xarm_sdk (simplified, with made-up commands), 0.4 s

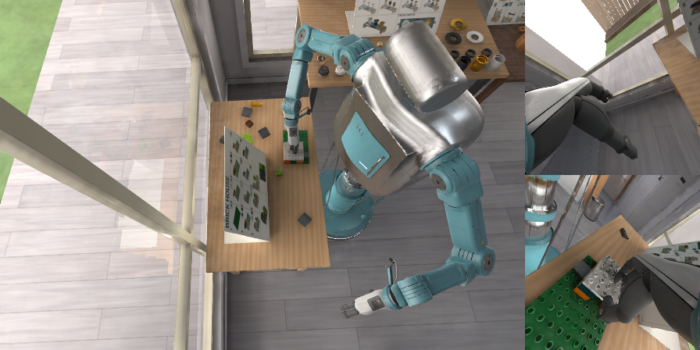R 238 -258 50, 1 0 -100, 42 91 0, 19, tips 17 23 106, 17 71 107, 7 44 63. L 399 439 282, 0 0 -100, -100 0 0, 96, tips 15 12 123, 21 -106 124, 4 -106 125. Base. Camera 648 279 1332, -15 -34 -93, -89 45 -2
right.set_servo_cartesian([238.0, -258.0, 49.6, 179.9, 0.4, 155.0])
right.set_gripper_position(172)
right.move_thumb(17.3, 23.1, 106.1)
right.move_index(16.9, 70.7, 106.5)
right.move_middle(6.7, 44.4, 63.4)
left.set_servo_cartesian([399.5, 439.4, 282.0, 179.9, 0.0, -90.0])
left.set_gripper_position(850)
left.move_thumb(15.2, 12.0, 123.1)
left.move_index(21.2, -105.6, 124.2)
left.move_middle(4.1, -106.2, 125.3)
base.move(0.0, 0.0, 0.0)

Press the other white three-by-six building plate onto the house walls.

right.set_servo_cartesian([233.1, -262.4, 32.6, 180.2, 0.2, 155.0])
right.set_gripper_position(38)
right.move_thumb(17.6, 30.4, 104.4)
right.move_index(17.8, 64.1, 104.8)
left.set_servo_cartesian([399.8, 439.2, 281.8, 179.9, 0.0, -90.0])
